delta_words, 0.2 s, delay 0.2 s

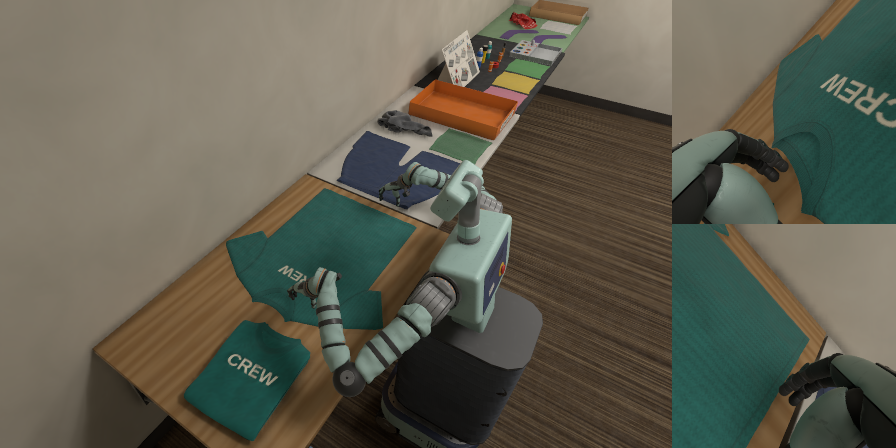R 227 1189 1423, 0 100 0, -84 0 54, 66, tips 13 0 105, 18 78 105, 3 79 105. L -112 1191 898, 1 100 0, 84 -1 -54, 66, tips 13 0 104, 17 -78 105, 3 -79 105. Base. Camera 1302, 0 68 73, 100 0 0

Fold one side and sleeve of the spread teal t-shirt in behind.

R right 5 away 1 tipaway 0 close 1t500500500i500500500m500500500 L right 5 up 3 away 1 tipaway 0 open 1t500500500i500499500m500499500 B503504494
